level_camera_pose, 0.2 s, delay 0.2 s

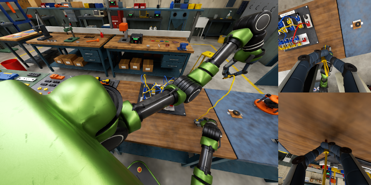R 473 698 353, 2 80 60, -93 24 -28, 0, tips 0 -9 144, 12 -1 143, -12 13 148. L 501 305 429, 0 100 7, 88 4 -48, 0, tips 0 8 144, 12 2 143, -12 -13 146. Base. Head 49 46. Camera 736, 0 72 69, 100 0 0
R618675338502580560407524472000t500500500i500500500m500500500 L625576357500600507588504452000t500500500i500500500m500500500 B500500500 E500500

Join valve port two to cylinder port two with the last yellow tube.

R612669342501581558409524467000t500509496i500498499m500480491 L619580367502600502593499462000t500491496i500503498m500517491
